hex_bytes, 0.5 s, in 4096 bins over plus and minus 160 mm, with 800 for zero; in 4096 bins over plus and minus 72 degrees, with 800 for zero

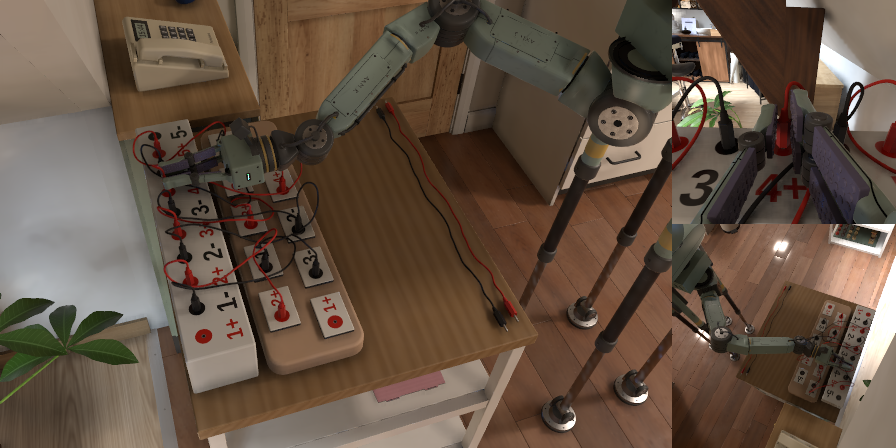R -244 791 797, -95 6 -32, -32 -3 95, 11. Base. Camera 920, 3 75 66, 100 -4 0

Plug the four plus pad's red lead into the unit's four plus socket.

7607FC81C8007F8800FEE800800800
